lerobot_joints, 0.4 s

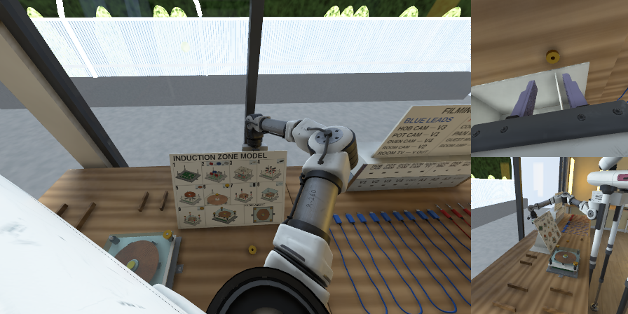R joints 12 106 -116 75 -58 89 24, 743 180 80, -32 -18 -93, 49 -87 0, 44. Torso joints 675. Base. Camera 245 36 632, 66 32 -68, 44 -90 0
{"j1.pos": 12.3, "j2.pos": 105.7, "j3.pos": -116.2, "j4.pos": 75.1, "j5.pos": -57.8, "j6.pos": 89.4, "j7.pos": 24.1, "grip.pos": 40, "t1.pos": 675.3, "forward.pos": 0.0, "left.pos": 0.0, "turn_left.pos": 0.0}

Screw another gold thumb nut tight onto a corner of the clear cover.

{"j1.pos": 10.4, "j2.pos": 109.1, "j3.pos": -123.6, "j4.pos": 75.0, "j5.pos": -52.2, "j6.pos": 83.8, "j7.pos": 21.7, "grip.pos": 40, "t1.pos": 675.1, "forward.pos": 0.0, "left.pos": -0.1, "turn_left.pos": 0.0}
